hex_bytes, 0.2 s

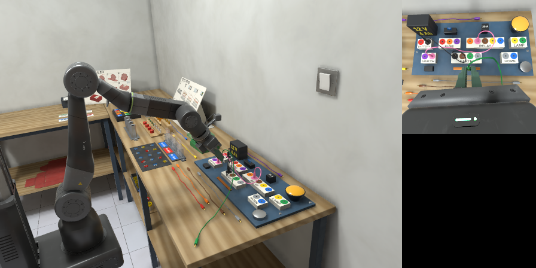R 42 526 1037, 48 84 26, 48 0 -88, 10. Base. Camera 1483, -2 38 92, 100 6 0

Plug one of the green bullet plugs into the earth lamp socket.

84E8329DA83C8377AEFFF800800800
